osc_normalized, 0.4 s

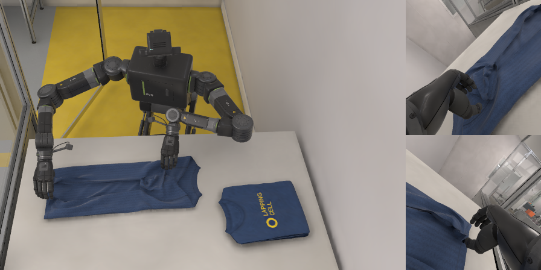R 693 -325 864, 42 14 -90, 85 27 44, 36, tips 15 21 124, 21 72 125, 4 73 125, -13 73 121, -28 74 110. L 436 111 868, 19 1 -98, -98 -4 -19, 37, tips 15 -21 124, 21 -72 125, 4 -72 125, -13 -73 122, -28 -75 109. Base. Camera 1601 350 2465, -65 -5 -76, -16 98 8

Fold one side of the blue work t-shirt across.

[-0.109, 0.016, 0.140, -0.137, 0.167, 0.137, 0.24, 0.000, 0.000, 0.000, 0.000, 0.000, 0.000, 0.000, 0.000, 0.000, 0.000, 0.000, 0.000, 0.000, 0.000, 0.000, 0.086, -0.048, 0.130, 0.002, 0.101, -0.250, 0.24, 0.000, 0.000, 0.000, 0.000, 0.000, 0.000, 0.000, 0.000, 0.000, 0.000, 0.000, 0.000, 0.000, 0.000, 0.000, 0.000, 0.000, 0.000]
